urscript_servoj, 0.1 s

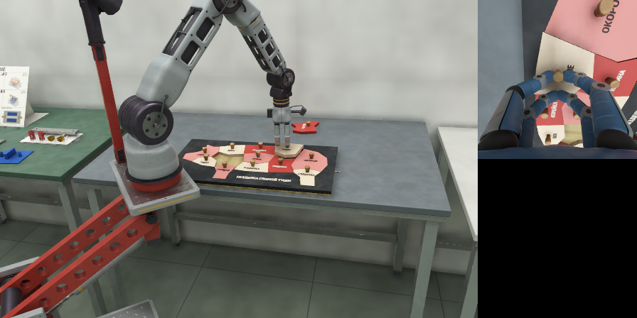R joints -12 38 110 -1 31 133, 780 107 59, 1 -1 -100, -50 -86 0, 11, tips 19 -12 146, 18 15 146, -18 5 145, -18 -4 145. Torso joints 443. Base. Camera 54 -1172 739, 35 82 -45, 91 -42 -6
servoj([-0.2095, 0.6670, 1.9284, -0.0159, 0.5416, 2.3204])
rq_move(233)
set_thumb([0.019, -0.012, 0.146])
set_index([0.018, 0.015, 0.146])
set_middle([-0.018, 0.005, 0.145])
set_ring([-0.018, -0.004, 0.145])
set_torso([0.443])
set_base([0.000, 0.000, 0.0000])

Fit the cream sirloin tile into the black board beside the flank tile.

servoj([-0.2096, 0.6744, 1.9274, -0.0169, 0.5353, 2.3212])
rq_move(255)
set_thumb([0.019, 0.010, 0.135])
set_index([0.018, -0.016, 0.129])
set_middle([-0.018, -0.022, 0.127])
set_ring([-0.018, 0.023, 0.127])
